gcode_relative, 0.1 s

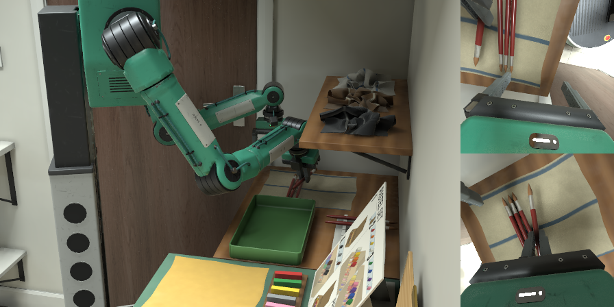R 591 51 849, 25 33 -91, 80 -60 0, 10. L 514 188 887, 1 0 -100, -94 35 -1, 110. Base. Camera 113 -1744 1629, 12 93 -35, 99 -13 -1

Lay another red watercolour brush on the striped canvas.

T1 G91 G1 X-10.0 Y8.2 Z-1.5 A-0.1 B-0.1 C3.7 S0.2
